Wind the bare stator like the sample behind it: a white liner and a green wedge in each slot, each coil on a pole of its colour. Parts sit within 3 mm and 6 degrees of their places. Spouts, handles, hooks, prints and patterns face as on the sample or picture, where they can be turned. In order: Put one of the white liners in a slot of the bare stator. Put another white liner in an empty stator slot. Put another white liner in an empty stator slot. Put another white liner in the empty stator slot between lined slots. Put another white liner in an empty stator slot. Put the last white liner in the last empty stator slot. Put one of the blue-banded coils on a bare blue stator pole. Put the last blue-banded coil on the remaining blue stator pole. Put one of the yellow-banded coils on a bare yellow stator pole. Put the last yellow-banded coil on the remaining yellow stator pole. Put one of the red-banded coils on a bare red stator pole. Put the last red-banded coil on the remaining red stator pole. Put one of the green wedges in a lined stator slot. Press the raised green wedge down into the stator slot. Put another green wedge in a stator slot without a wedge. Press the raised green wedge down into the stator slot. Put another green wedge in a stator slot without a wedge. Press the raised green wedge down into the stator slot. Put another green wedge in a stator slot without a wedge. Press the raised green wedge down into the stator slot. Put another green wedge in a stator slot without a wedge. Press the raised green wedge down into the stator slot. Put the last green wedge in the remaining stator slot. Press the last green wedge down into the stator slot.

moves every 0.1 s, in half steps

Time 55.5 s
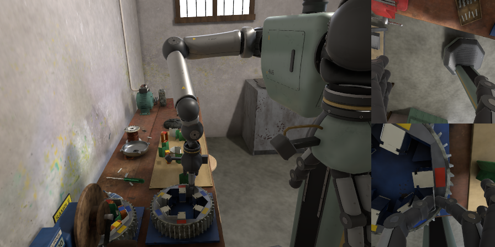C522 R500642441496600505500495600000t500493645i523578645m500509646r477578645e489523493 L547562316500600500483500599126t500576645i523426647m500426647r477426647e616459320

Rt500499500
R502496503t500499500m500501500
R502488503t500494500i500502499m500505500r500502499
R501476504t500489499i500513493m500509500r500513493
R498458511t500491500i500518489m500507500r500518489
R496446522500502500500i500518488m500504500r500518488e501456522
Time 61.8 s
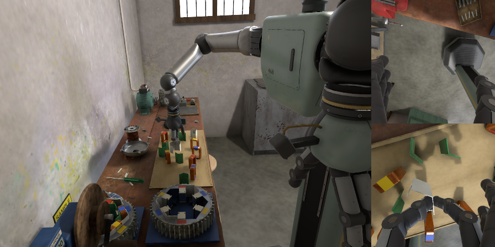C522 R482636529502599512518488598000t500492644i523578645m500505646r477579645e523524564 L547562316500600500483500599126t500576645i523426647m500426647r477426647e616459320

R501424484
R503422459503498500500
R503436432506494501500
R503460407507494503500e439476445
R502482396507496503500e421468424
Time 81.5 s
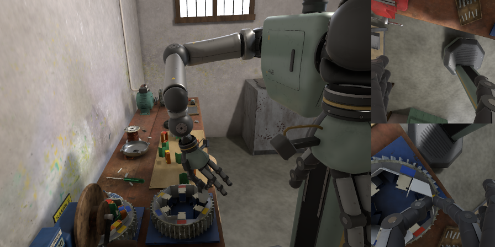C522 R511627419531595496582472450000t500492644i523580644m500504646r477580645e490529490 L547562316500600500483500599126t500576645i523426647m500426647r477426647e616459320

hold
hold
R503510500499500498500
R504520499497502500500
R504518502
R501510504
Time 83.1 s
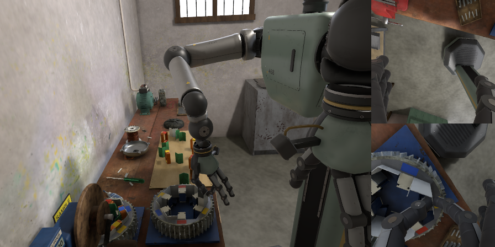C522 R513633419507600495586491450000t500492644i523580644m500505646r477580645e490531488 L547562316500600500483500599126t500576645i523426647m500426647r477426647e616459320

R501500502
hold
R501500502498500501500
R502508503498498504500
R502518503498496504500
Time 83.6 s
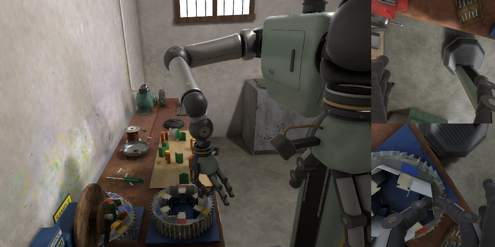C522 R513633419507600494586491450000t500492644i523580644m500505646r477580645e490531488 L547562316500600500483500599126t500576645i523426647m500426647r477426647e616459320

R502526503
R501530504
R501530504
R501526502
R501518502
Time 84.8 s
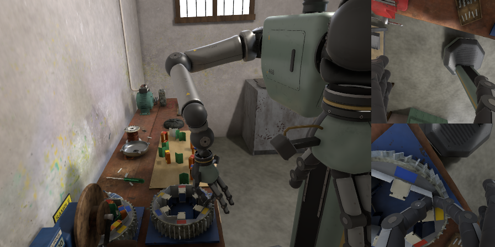C522 R513642419506600494587492451000t500492644i523580644m500505646r477580645e491537487 L547562316500600500483500599126t500576645i523426647m500426647r477426647e616459320

Rt500499500m500501500e499494496
R502496503499502498500
R502488503499514498500t500499500m500500499
R501478502500524500500t500499499m500500499
R499478496505524507500t500497499m500502499
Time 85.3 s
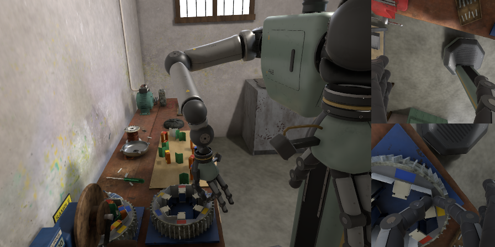C522 R513639419506600493582491443000t500490645i523580644m500507646r477580645e491535488 L547562316500600500483500599126t500576645i523426647m500426647r477426647e616459320

R497484490510520510500t500497500i500501499m500503500r500501499
R498486487513516511500i500511493m500504500r500511493
R498488487513522508500t500499501i500514492m500503501r500513492e505472442
R497492492508554504500i500515490r500513491e506480457
R499496498502590503500i500512491r500512491e502496486
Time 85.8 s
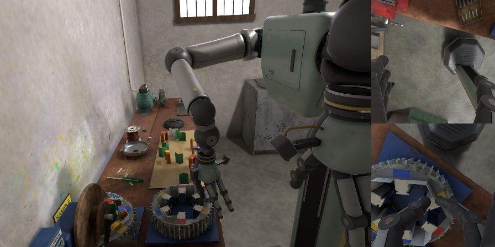C522 R512636416498600503555504417006t500487645i523595636m500511647r477593636e492531476 L547562316500600500483500599126t500576645i523426647m500426647r477426647e616459320

R502498503500606500500i500505495m500501500r500510492e500498497
R501498504500610500500i500508493r500507495e500500500
R500498503498610501500i500508493r500504497e500500500
R501500502498602501500
R501504502500564500500i500504496r500501499
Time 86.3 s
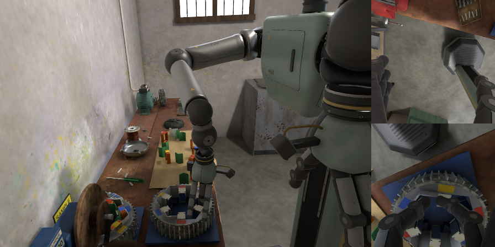C522 R511636416501600504463504407006t500487645i523600631m500511646r477602630e492532477 L547562316500600500483500599126t500576645i523426647m500426647r477426647e616459320

R502510503i500504496
R504510502
R502510503i500502498
R502510506i500502498
R503514508500500500500e500500497
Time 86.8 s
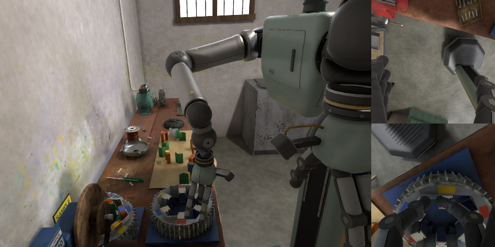C522 R512638416502600503459504409006t500487645i523599632m500511646r477603629e493535477 L547562316500600500483500599126t500576645i523426647m500426647r477426647e616459320

Re500500497
Rt500499501i500503498
Rt500501500i500504497m500498500r500499501
Rt500504499i500502499m500493498r500496504
R502514506t500508497i500496503m500488495r500494505
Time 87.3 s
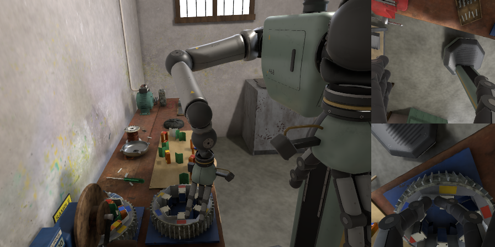C522 R512638417502600504459504409000t500490643i523600631m500507644r477601631e493534477 L547562316500600500483500599126t500576645i523426647m500426647r477426647e616459320

R502516506i500492506m500490496r500494505
R501518504t500496502i500503497m500506502r500503497
Rt500494503m500506503
Rt500493504m500506503
Rt500492504m500506503r500502498
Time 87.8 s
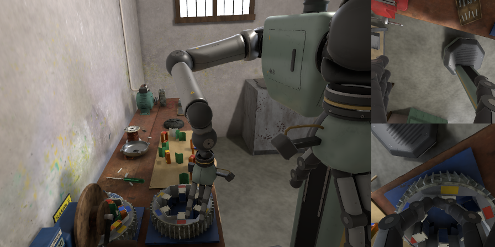C522 R512639417502600504459505409000t500491642i523601630m500506644r477602629e493534477 L547562316500600500483500599126t500576645i523426647m500426647r477426647e616459320

Rt500492505m500507504
R500500503500500500500t500491505m500508504
Rm500509504
Rt500493504m500508503
Rm500507503
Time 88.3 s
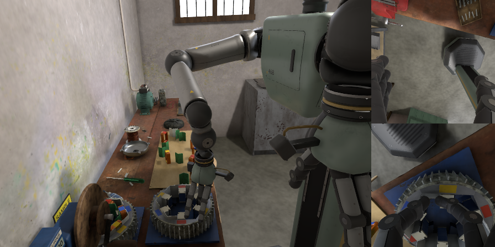C522 R512638417502600504459505409007t500486646i523602629m500511646r477602629e492534477 L547562316500600500483500599126t500576645i523426647m500426647r477426647e616459320

Rm500507503
R503506505t500493502m500508502
R503504505t500492501m500510502
R503504505498498501500
R502502503t500494500m500505500
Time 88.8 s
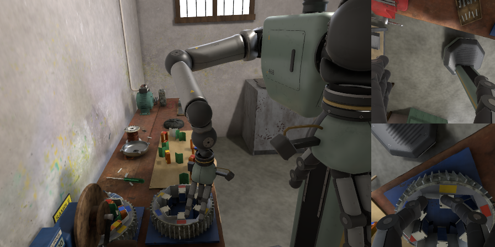C522 R512638417502600504459504409021t500482646i523602629m500520649r477602629e492533477 L547562316500600500483500599126t500576645i523426647m500426647r477426647e616459320

R503498505t500495500m500497498
R503492505m500495498
R502488503t500501499
R501488502t500504498
R501490502t500505499m500498500
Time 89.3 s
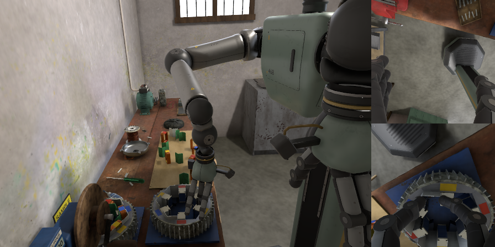C522 R512636417501600504459504409018t500480646i523602629m500516647r477602629e492532478 L547562316500600500483500599126t500576645i523426647m500426647r477426647e616459320

Rt500504499
Rm500499500
R501498502
hold
R501496502m500501500
R501488502e499486496
R501478502e498472494
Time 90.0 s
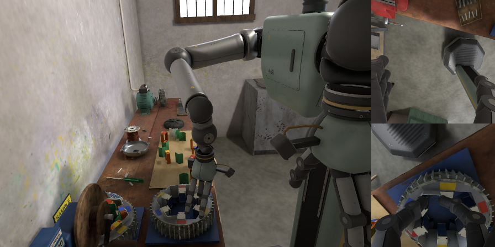C522 R512634417501600504459504409015t500483645i523602629m500515647r477602629e492531478 L547562316500600500483500599126t500576645i523426647m500426647r477426647e616459320

R502472503e497464495
R501474512500502500500e496470505
R494478536e492476530
R485482565498504501500e489482564
R482492592497506500500e490488589
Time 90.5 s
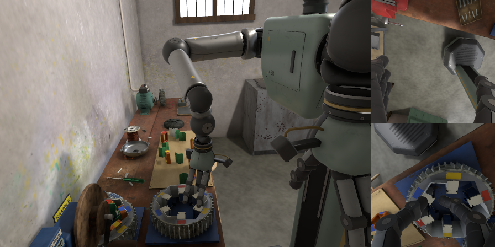C522 R510628424501600503458504409015t500483645i523602629m500516647r477602629e490523485 L547562316500600500483500599126t500576645i523426647m500426647r477426647e616459320

R477494605496508501500
R479500611498508501500
R477498610498508501500
R478500607498508501500
R476500611498508501500 L503500500
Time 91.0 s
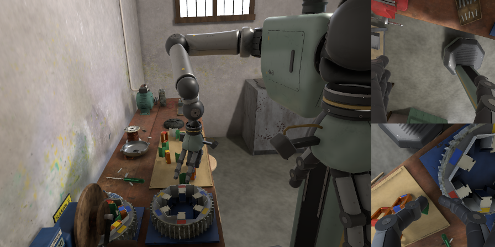C522 R504628453500600500451501413015t500483645i523602629m500516647r477602629e492521517 L547562316500600500483500599126t500576645i523426647m500426647r477426647e617459320

R476498611498506501500
R477500612498506501500
R479500611498508501500
R477500610497508502500
R477498610497508502500e573490595
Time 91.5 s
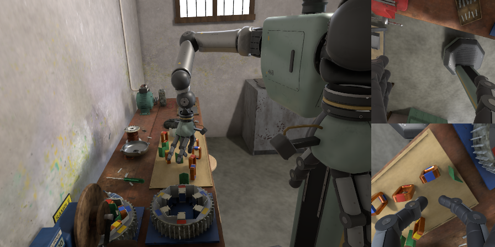C522 R497628483499600498445498416015t500483645i523602629m500516647r477602629e507520549 L547562316500600500483500599126t500576645i523426647m500426647r477426647e617459320

R477498610498508501500
R477500610500508503500
R479500608498508501500
R477500610498508501500
R477500610498508501500
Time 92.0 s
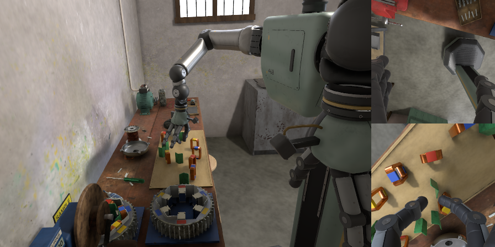C522 R490628510498600496440495420015t500483645i523602629m500516647r477602629e529520569 L547562316500600500483500599126t500576645i523426647m500426647r477426647e616459320

R477498610500508503500
R478498607500508503500
R478498607500508503500
R477498610498508501500
R477498610498508501500
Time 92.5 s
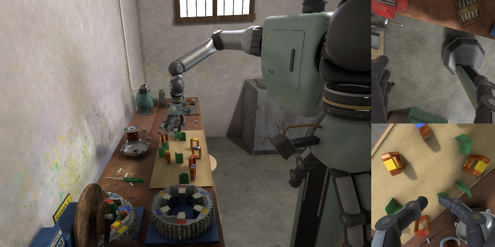C522 R484628540495600494434493425015t500483645i523602629m500516647r477602629e544521577 L547562316500600500483500599126t500576645i523426647m500426647r477426647e616459320

R476498608498508504500
R478500607498508504500
R479500608498508501500
R477502605498508501500
R479508598500508503500e478496493
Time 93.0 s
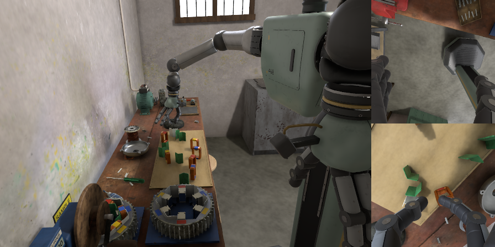C522 R476628573493599492428489431015t500483645i523602629m500516647r477602629e547522577 L547562317500600500483500599126t500576645i523426647m500426647r477426647e616459320

R481518587500506503500e469502488
R484528570501506502500
R494538543501504502500
R498538521
R500532507
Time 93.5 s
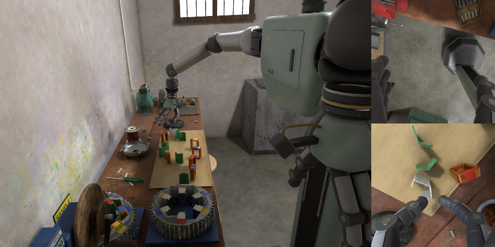C522 R472637589492599491426488434015t500483645i523602629m500516647r477602629e539524574 L547562317500600500483500599126t500576645i523426647m500426647r477426647e616459320

R503520500
hold
R502500499
hold
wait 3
R503496498
